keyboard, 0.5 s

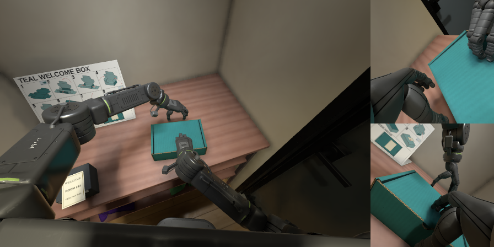R -21 612 302, -4 97 25, -15 -25 96, 71, tips 13 -2 104, 17 80 105, 4 84 105, -10 81 102, -23 80 90. L -41 605 462, 1 100 0, -99 1 -16, 61, tips 13 -3 105, 18 -73 106, 3 -80 105, -11 -81 102, -23 -82 89. Base. Head 3 54. Camera 1507, 0 81 58, 100 0 0

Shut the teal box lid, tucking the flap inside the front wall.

R> d3 r24 s1 q1 x13 thumb 1 7 0 index 0 -6 0 middle 0 -3 -1 ring 0 -6 0 little 1 -8 3 L> a54 r42 s13 i5 q15 l11 x37 thumb 0 -13 0 index 0 15 -1 middle 0 19 0 ring 0 19 0 little 0 19 2
